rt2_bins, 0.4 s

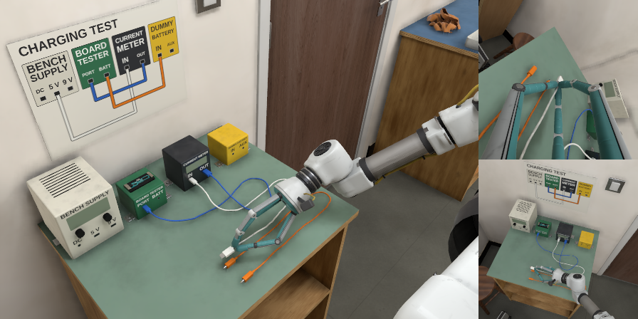R 477 -89 855, 11 88 -46, 89 12 44, 2, tips 0 -8 199, 5 3 199, -7 4 199. Camera 13 280 1593, 60 -49 -64, -64 -77 -1

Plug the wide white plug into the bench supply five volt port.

0 146 159 133 104 129 79 255 128 127 129 129 128 128 127 129 129
